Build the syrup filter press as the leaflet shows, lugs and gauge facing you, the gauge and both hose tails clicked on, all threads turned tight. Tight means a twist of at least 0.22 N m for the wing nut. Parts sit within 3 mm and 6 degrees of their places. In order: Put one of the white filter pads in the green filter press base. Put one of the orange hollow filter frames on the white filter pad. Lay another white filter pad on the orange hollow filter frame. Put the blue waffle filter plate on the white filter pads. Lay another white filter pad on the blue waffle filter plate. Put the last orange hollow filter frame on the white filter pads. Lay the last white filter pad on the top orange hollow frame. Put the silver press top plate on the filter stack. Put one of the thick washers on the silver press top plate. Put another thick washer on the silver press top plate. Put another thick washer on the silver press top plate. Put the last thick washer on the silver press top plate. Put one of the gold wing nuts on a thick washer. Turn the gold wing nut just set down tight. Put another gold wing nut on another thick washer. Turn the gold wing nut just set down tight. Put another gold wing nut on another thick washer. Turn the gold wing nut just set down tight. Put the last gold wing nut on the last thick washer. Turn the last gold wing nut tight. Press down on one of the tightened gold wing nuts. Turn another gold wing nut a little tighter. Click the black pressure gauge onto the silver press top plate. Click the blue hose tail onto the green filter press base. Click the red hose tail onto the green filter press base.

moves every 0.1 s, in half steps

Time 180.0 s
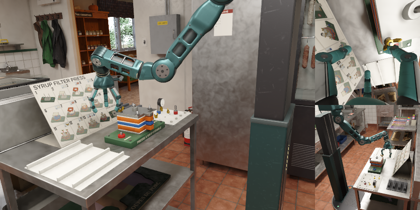C516 R435575517499600498519499402089t500447652i545526653m454526652e503532491

R509498530t500506500i494497500m505497500
R502496520t500511500i490494500m510494500
R491490504t500512500m510494500
R484478494t500512500m510494500
R484460501t500512500m510494500
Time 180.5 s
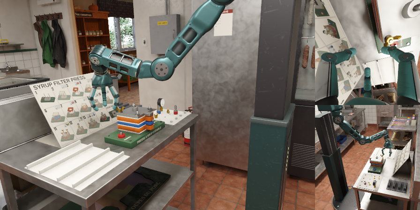C516 R433572516500600500522500402066t500461652i538522653m465520652e501530490

R494450516501494502500t500512500i489494499m510494500
R512458548501500502500t500512500i489494500m510494500
R531472583502504503500t500505500i489494500m509495500
R550498607501504504500t500505500i490494500m504497500
R564524614501506504500i495497500m503498500
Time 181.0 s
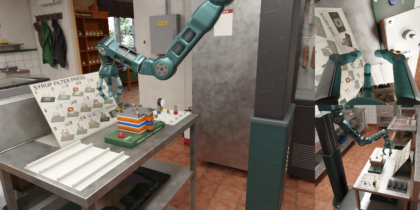C516 R440566534497600501520501402037t500474652i524514653m477513653e503531497

R579544606501508502500t500501500
R587552593500508500500t500508497i491495496m511494496
R595556580501510497500t500501500i498499500m501499500
R602558573501512497500t500499500
R606560565499512496500
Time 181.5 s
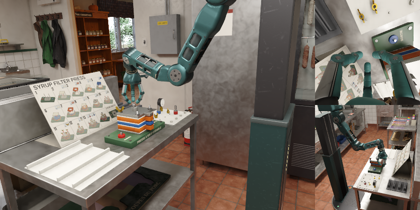C516 R464580557498600500511501401030t500477652i520512652m481511652e519539504

R608560561499510496500t500498501
R603562558501510497500
R593560550501510497500
R571546536502508499500
R546530521500506500500
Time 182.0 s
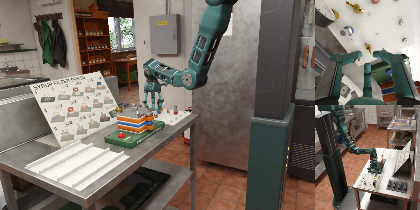C516 R488594570500600500503500400032t500476653i521512653m479512652e533544505

R521516510
hold
R500500500
hold
hold
R500506500
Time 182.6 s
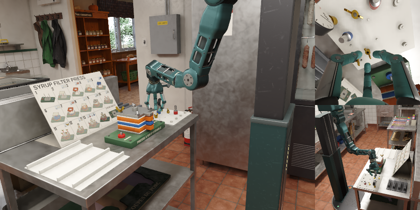C516 R489596570500600500502500400032t500476653i521512653m479512652e534544505

R498514501
R497522499502502499500
R497528499
R499528498
R500524500
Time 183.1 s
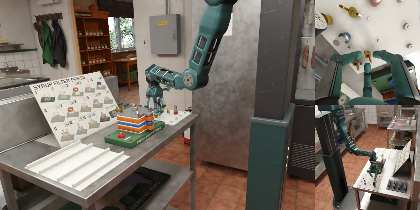C516 R489601570501600500501500400032t500476653i521512653m479512652e534544505

R500518500
R500510500
R500504500
hold
hold
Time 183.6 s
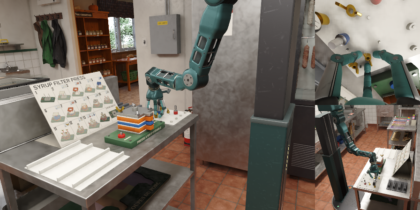C516 R489604570501600500501500400032t500476653i521512653m479512652e534544505

hold
R500500500t500506500i495497500m504498500
R500502500
Rt500506500m504497500
Rt500506500i495497500m504497500
Rt500506500i495497500m504497500
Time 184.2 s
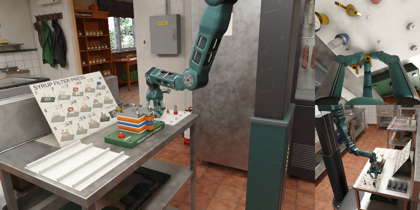C516 R489604570501600500501500400018t500484653i515509653m484509653e534544505

Rt500506500i495497500m504497500
Rt500501499i499500499m505497499
Rm505497500
Rm505497500
Rt500502499i497498498m502499499
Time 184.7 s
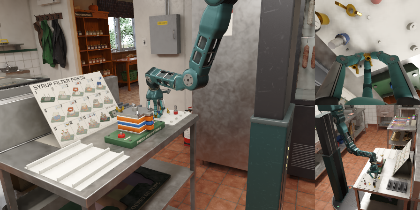C516 R489604570501600500501500400015t500485652i516509653m488507654e534544505

Rt500505498i492495496m505497496
R501500502t500509497i488493495m509495494
R500492500t500510496i487492494m511494493
R499480498t500508497i489494495m509495495
R499462488500496500500t500506497i491495495m507496496
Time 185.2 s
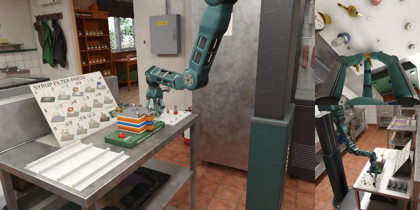C516 R489601570501600500502500400012t500486652i514508653m489506652e534544504

R497446475500492500500
R495434450500484500500
R490426426500476500500t500507497i489494495m508495496
R489422408499468498500t500508496i488494494m509495495
R488420399499466498500t500509496i487493494m510494495
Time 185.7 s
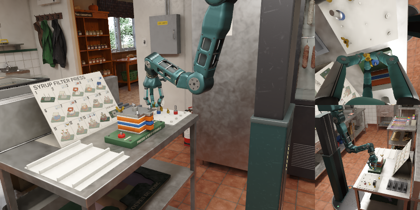C516 R487583553500600501522501402012t500487652i514508653m489506652e538547497

R489424396500464500500
R488428394498462501500
R488440394497464499500
R488456401497466499500
R491476424499474498500
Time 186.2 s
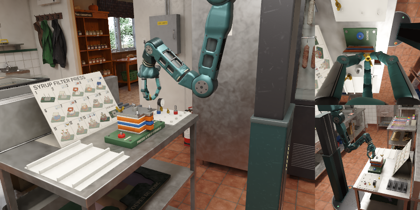C516 R484567527500600502551502414012t500487652i514508653m489506652e541549489

R494490449499482498500
R496498473t500508496i489494494m508495496
R499500491497496499500t500506497i490495495m506497497
Ri490495495
Ri490495495
